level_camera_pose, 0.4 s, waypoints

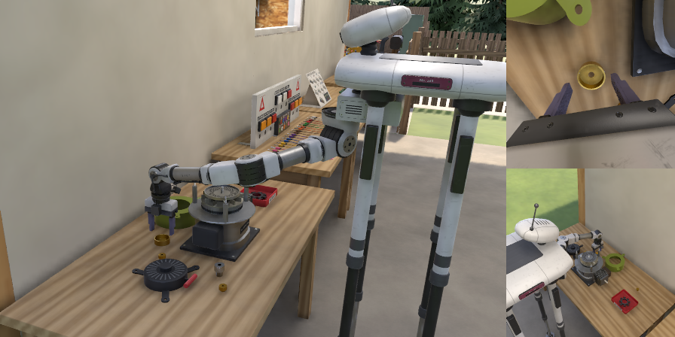R -313 796 1539, -1 100 1, 94 2 -34, 72. Base. Camera 850, 1 33 94, 100 -3 0
R422699635499600501594502466072 B500500500

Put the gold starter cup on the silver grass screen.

R422707635499600501594502466072
